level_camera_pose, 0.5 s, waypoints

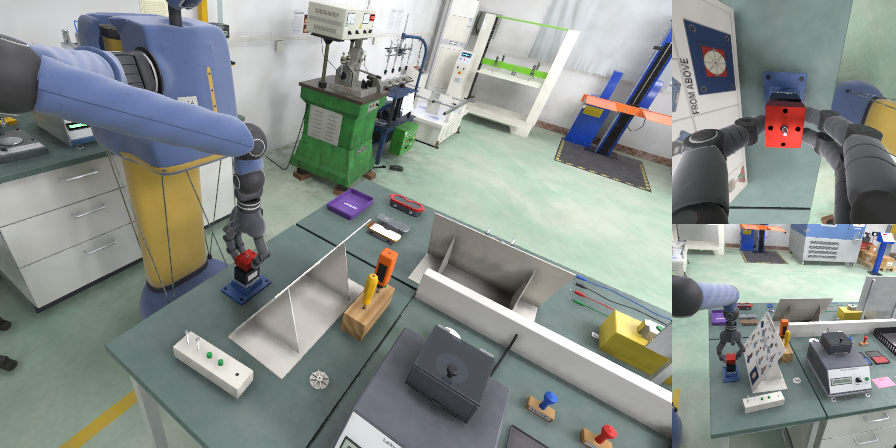R -155 703 789, -1 100 1, -82 -1 57, 42, tips 0 -32 176, 15 32 178, -15 32 178. Base. Camera 826, 9 57 82, 99 -15 0
R461676447499600501418499557042t500500500i500500500m500500500 B500500500

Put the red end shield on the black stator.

R461678447499600502418498557027t500523492i500482494m500481495 B500500499
